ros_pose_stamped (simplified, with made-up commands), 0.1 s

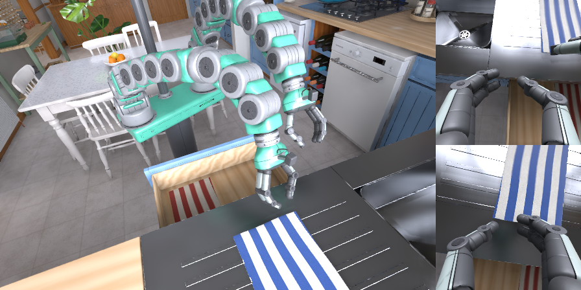R 914 -161 981, 46 -17 -87, -13 -98 12, 30, tips 0 -26 145, 12 22 146, -12 22 146. L 861 19 1032, 58 -20 -79, -33 -94 0, 30, tips 0 24 145, 12 -23 147, -12 -23 147. Camera 1141 -468 1495, -64 41 -65, 62 77 -13
right_pose: {position: {x: 0.9138, y: -0.1613, z: 0.9814}, orientation: {x: 0.966, y: -0.048, z: 0.241, w: 0.076}}
right_gripper: {position: 0.0305}
right_thumb: {thumb_x: 0.0000, thumb_y: -0.0256, thumb_z: 0.1445}
right_index: {index_x: 0.0115, index_y: 0.0220, index_z: 0.1456}
right_middle: {middle_x: -0.0115, middle_y: 0.0220, middle_z: 0.1459}
left_pose: {position: {x: 0.8608, y: 0.0194, z: 1.0318}, orientation: {x: 0.932, y: -0.160, z: 0.319, w: 0.055}}
left_gripper: {position: 0.0297}
left_thumb: {thumb_x: 0.0000, thumb_y: 0.0239, thumb_z: 0.1453}
left_index: {index_x: 0.0115, index_y: -0.0230, index_z: 0.1467}
left_middle: {middle_x: -0.0115, middle_y: -0.0230, middle_z: 0.1467}

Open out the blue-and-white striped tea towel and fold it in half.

right_pose: {position: {x: 0.9305, y: -0.1656, z: 0.9689}, orientation: {x: 0.965, y: -0.046, z: 0.247, w: 0.076}}
right_gripper: {position: 0.0342}
right_thumb: {thumb_x: 0.0000, thumb_y: -0.0259, thumb_z: 0.1447}
right_index: {index_x: 0.0115, index_y: 0.0252, index_z: 0.1463}
right_middle: {middle_x: -0.0115, middle_y: 0.0254, middle_z: 0.1465}
left_pose: {position: {x: 0.8608, y: 0.0205, z: 1.0317}, orientation: {x: 0.933, y: -0.160, z: 0.319, w: 0.055}}
left_gripper: {position: 0.0300}
left_thumb: {thumb_x: 0.0000, thumb_y: 0.0240, thumb_z: 0.1451}
left_index: {index_x: 0.0115, index_y: -0.0232, index_z: 0.1463}
left_middle: {middle_x: -0.0115, middle_y: -0.0232, middle_z: 0.1463}
